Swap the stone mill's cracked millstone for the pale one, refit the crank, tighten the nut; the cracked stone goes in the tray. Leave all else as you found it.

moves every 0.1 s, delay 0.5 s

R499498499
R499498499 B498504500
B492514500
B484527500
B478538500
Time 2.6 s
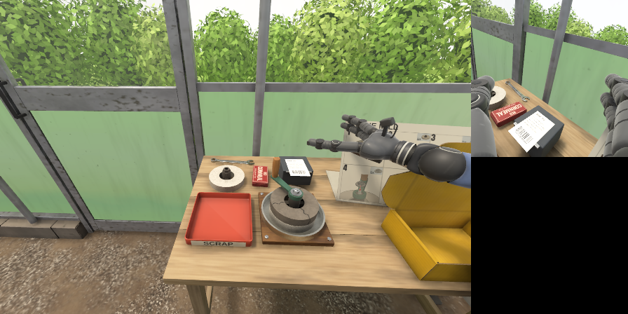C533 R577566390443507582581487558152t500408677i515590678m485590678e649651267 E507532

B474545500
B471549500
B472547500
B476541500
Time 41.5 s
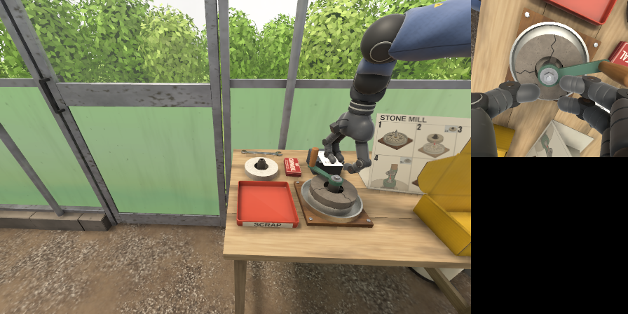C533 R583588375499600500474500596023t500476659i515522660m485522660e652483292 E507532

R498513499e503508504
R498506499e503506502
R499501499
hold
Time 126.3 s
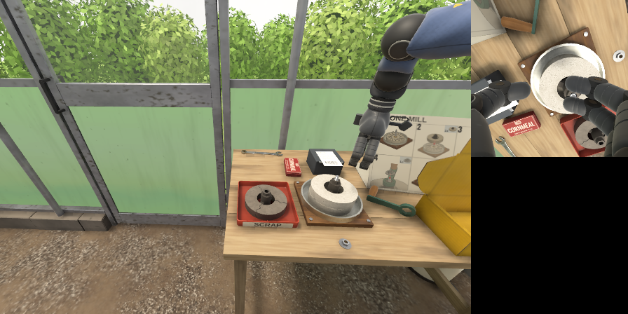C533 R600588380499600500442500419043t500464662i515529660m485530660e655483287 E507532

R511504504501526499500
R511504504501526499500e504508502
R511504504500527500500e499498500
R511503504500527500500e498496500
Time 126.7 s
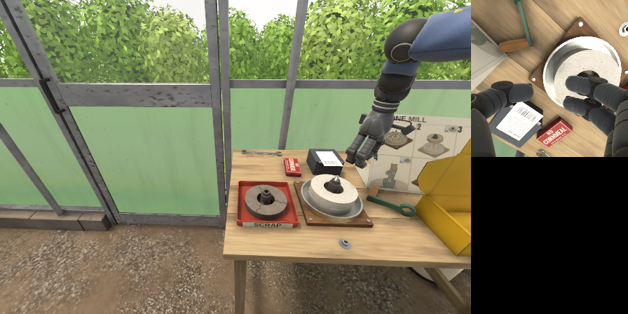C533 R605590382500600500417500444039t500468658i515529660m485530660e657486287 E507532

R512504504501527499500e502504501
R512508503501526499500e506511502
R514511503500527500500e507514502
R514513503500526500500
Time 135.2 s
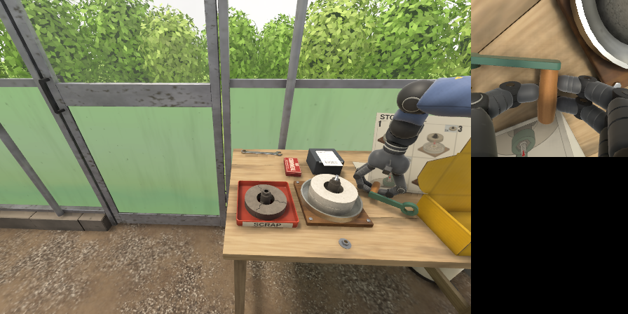C533 R627623382500600501424500565018t500477659i515517659m485518659e670510286 E507532

R497490494503501497500
R495483489507502493500e504492486
R493477484510502490500e505488481
R492475481512501489500e507491479
R492477481513498492500e513499472
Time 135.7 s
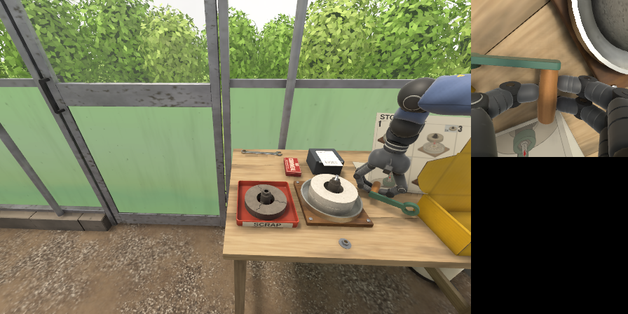C533 R626622381500600500424500565018t500477659i515517659m485518659e670510285 E507532

R492481481513494496500e518508465
R493486483512490499500t500513492i500491496m500491496e522516460
R494490485512488500500e524523457
R494492486511487501500e525529455
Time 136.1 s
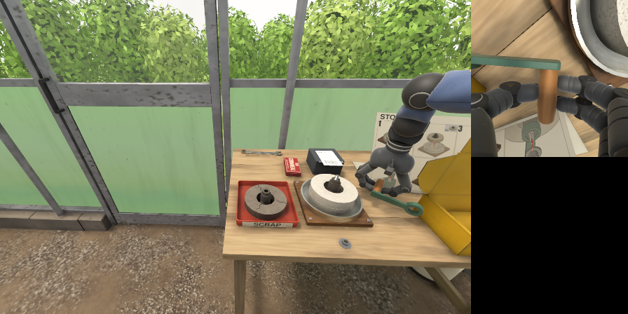C533 R624616377509599510426500567018t500477659i515517659m485518659e672506279 E507532

R494493487510487502500e524535455
R495495488511487502500e522540453
R495496489511487502500e520548454
R495497489511486501500e518553453
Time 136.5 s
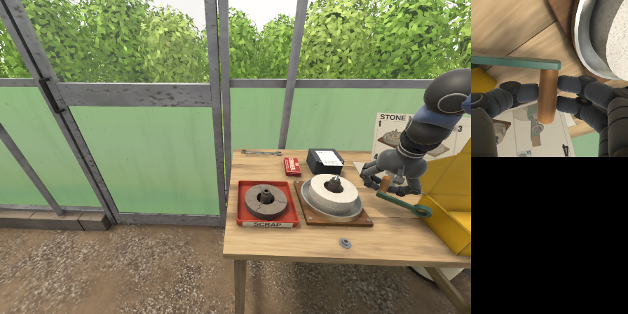C533 R622608370515594530421493560018t500477659i515517659m485518659e679508265 E507532

R496498490511486501500e514552452
R496498490511487501500
R496498490511488501500
R495498490512488500500
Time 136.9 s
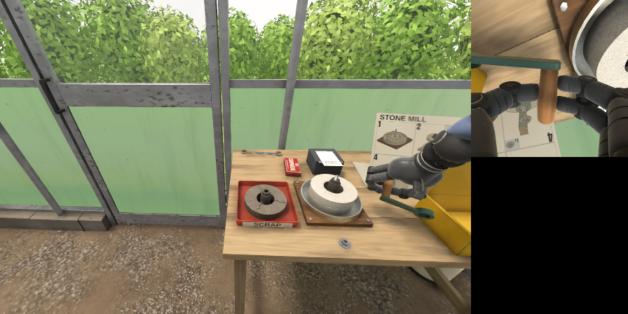C533 R619606365505587548411482542018t500477659i515517659m485518659e688522246 E507532

R496498491513488500500
R496498490513488500500
R496499490513488499500
R495500490514489499500
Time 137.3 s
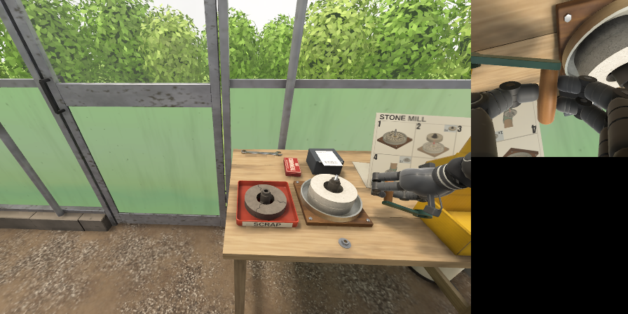C533 R618606362493578562405476519018t500477659i515517659m485518659e694542227 E507532

R495500490515490499500e487538451
R495500489515490498500m500492497
R496501489515490498500
R495502489515491498500
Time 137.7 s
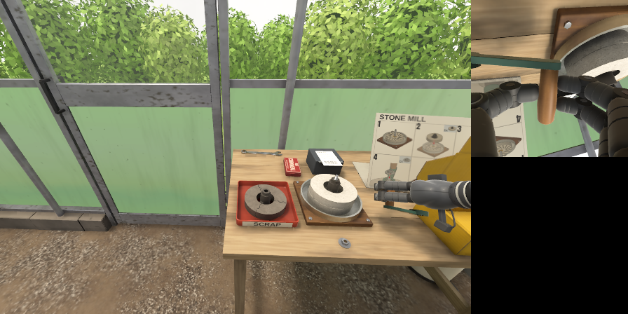C533 R616605358481566573403475498018t500477659i515517659m485518659e694561208 E507532

R495504488515491497500
R494507486515491497500e481525461
R494510484514492497500e483515462
R494515480510493496500e484510467
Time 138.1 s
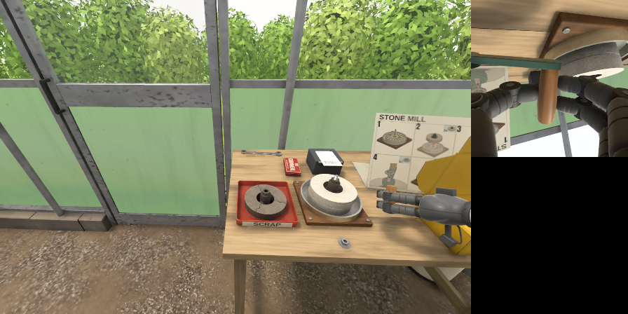C533 R614605355471550582404481478018t500477659i515517659m485518659e689576189 E507532

R495520479506494496500
R495518483502495498500
R496512489499497499500
R498506495
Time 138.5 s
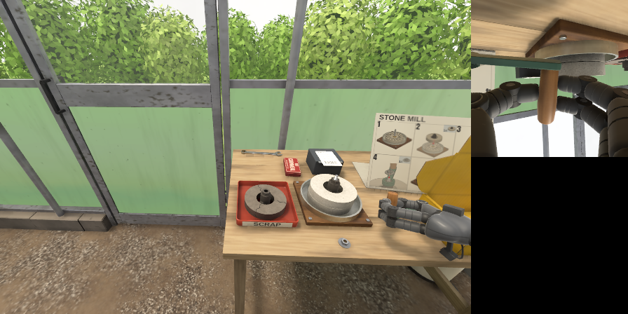C533 R612608350461533586408492462018t500477659i515517659m485518659e682588173 E507532

R499501498499499499500
R499499499
hold
hold
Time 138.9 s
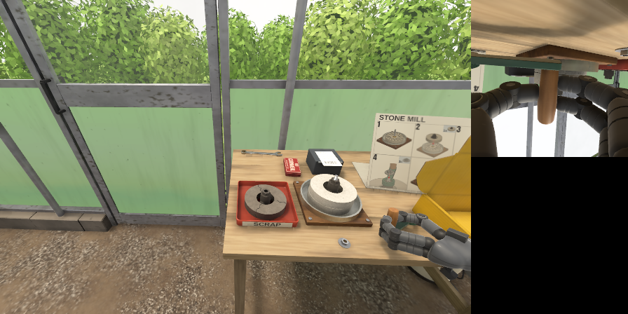C533 R610615342455526586411500454018t500477659i515517659m485518659e676591163 E507532

R499500499502500500500
R499502499504500501500
R499503499504499502500
R499503499504499502500e494510494
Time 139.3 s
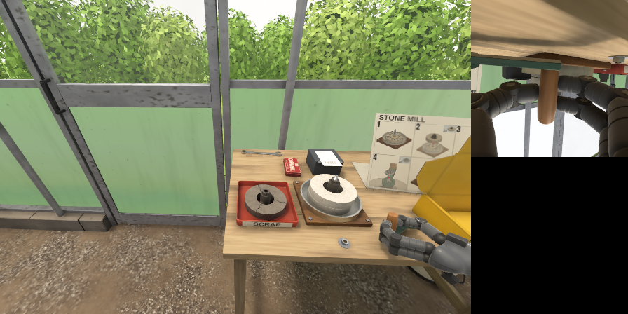C533 R610617341454527584412500452018t500477659i515517659m485518659e676591162 E507532

R500502499
R499502499
R499501500
R499501500
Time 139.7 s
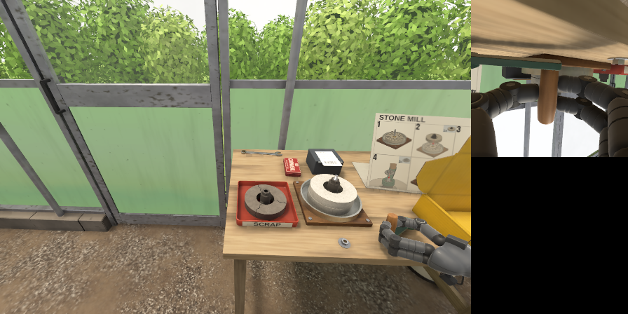C533 R610618341454525585412501452018t500477659i515517659m485518659e675592161 E507532

R499502499
R499502499
hold
R499498499
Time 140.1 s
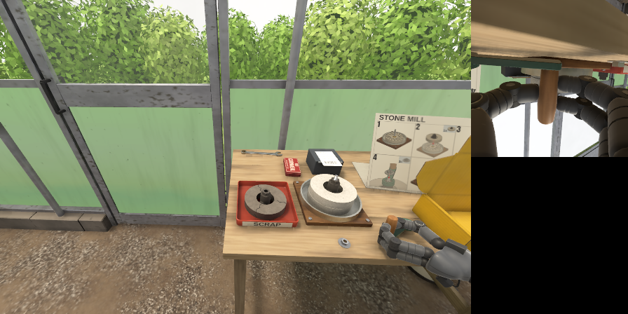C533 R610620340453521586413500451018t500477659i515517659m485518659e674594160 E507532

hold
hold
hold
hold
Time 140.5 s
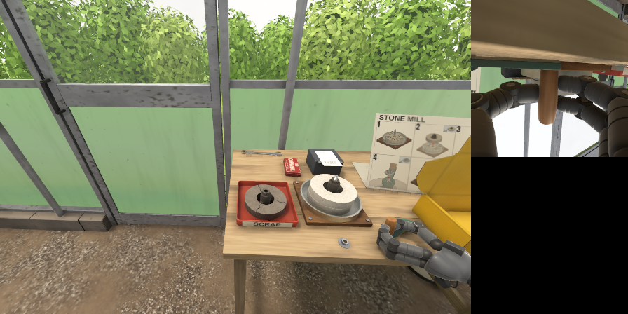C533 R610621341453521586413501451018t500477658i515517659m485519659e674594160 E507532

hold
R499499500t500508496i500494498m500494498
Rt500501500i500499500m500499500
Rt500499500i500501500m500501500
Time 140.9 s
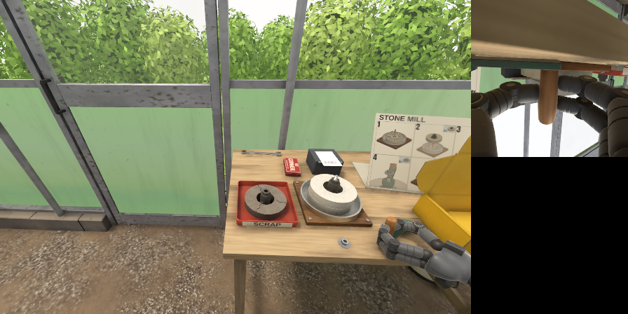C533 R610621340453521586413501451018t500478658i515517659m485519660e674594160 E507532

Rt500498500i500502500m500502500
Rt500497499i500503499m500503499
Rt500494501i500508500m500506500
Rt500490500i500512500m500510500
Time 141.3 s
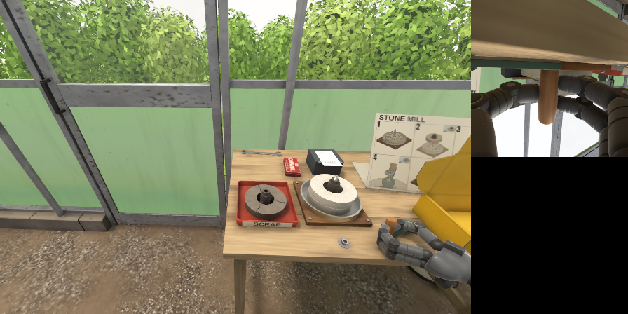C533 R610621340453521586413501451018t500477658i515518660m485519660e674594160 E507532

Rt500494500i500510500
Rt500497500
Ri500502500
hold
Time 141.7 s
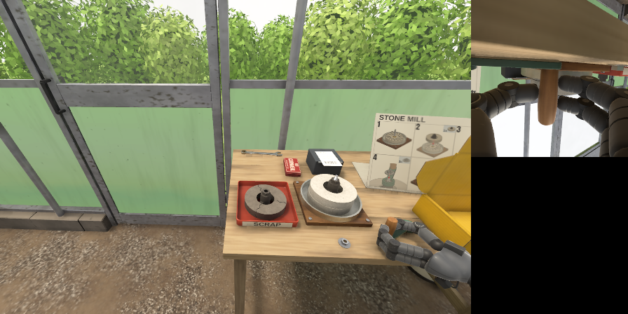C533 R610621340453521586413501451023t500475658i515520660m485521660e674594160 E507532

hold
hold
hold
hold
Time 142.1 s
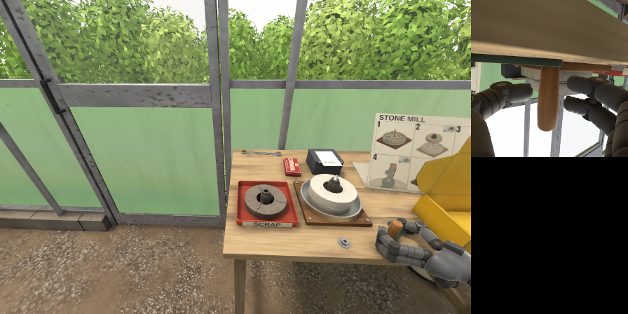C533 R610621340453521586413501451042t500467659i515531660m485531660e674594160 E507532

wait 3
R499498500499500498500
R500496499495499494500
R500495498491498491500
R500495499488498489500
R500494499487498487500
R500493499486497487500
R501494499486497487500e517477534
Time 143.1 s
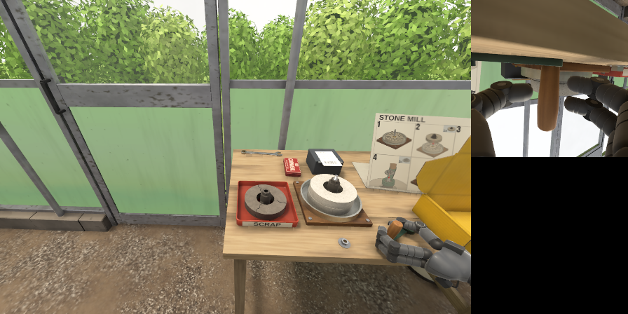C533 R610621341453522585413501451042t500467659i515531660m485531660e675593161 E507532

R501494499486496487500e517478538
R500494499486496487500
R500494499486496488500
R500493499486496488500
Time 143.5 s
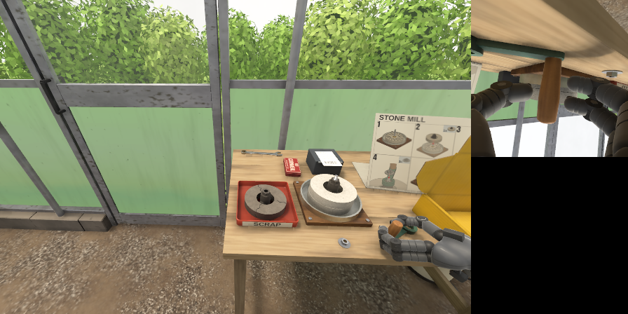C533 R610620340456545578415507448042t500467659i515531660m485531660e681583168 E507532

R500494499485495488500
R500494499485495488500
R500494500485495488500
R500494500485495488500
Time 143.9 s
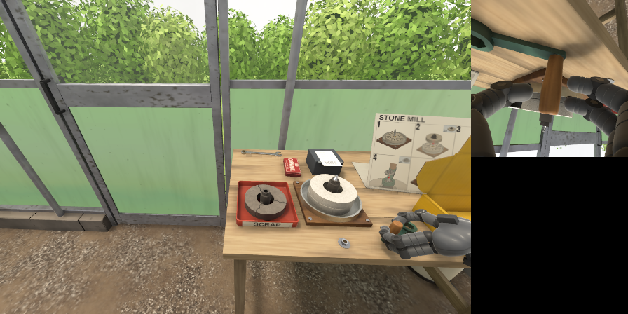C533 R611618339462567564420511441042t500467659i515531660m485531660e688573184 E507532

R500494499485494489500
R499494499485494490500
R499494499484494490500
R499495499485494490500e490462552
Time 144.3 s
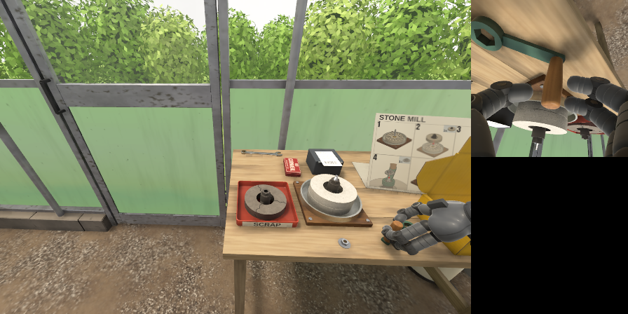C533 R612617338471584546426511433042t500467659i515531660m485531660e693560205 E507532

R499496500487495491500e488456542
R499495499488496493500e486456535
R500495499489496494500e485458530
R501496499490496494500e483460528
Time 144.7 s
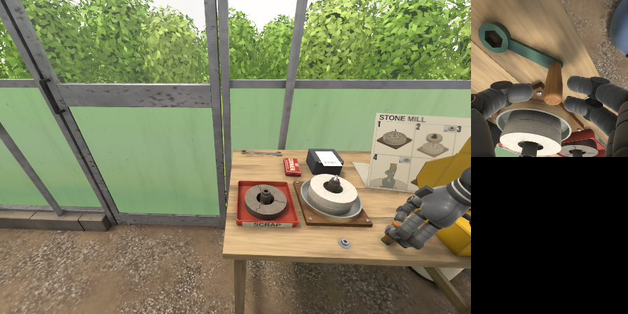C533 R612615337479594527433507426042t500467659i515531660m485531660e694547229 E507532

R500497499492497495500e485468523
R499497499495499497500
hold
hold
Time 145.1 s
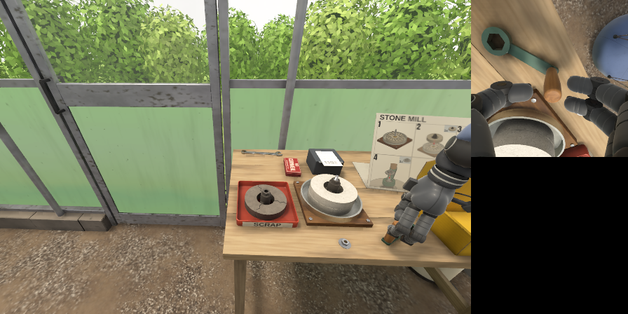C533 R613614336490599505440498420042t500467659i515531660m485531660e689529248 E507532

R499499499
R498502499500502500500
R497508500500506500500e499497499
R497513500500510500500e499495498
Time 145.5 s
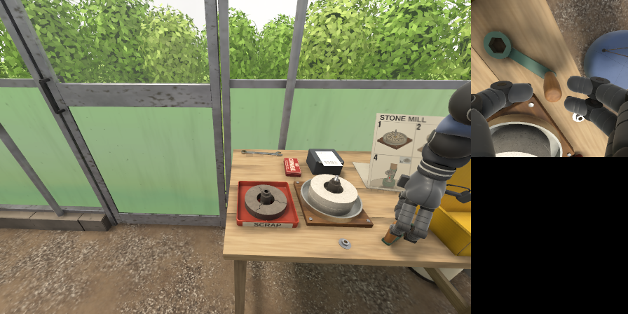C533 R613613336496600495442493419042t500467659i515531660m485531660e684515257 E507532

R496512500501511500500e500501499
R497509499501508500500
R499504499500504500500
R499500499
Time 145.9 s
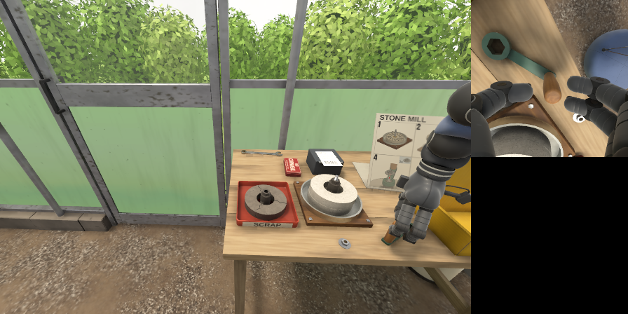C533 R613615336496600495440493420042t500467659i515531660m485531660e684515258 E507532

hold
hold
Rt500506500i500495500m500495500
hold
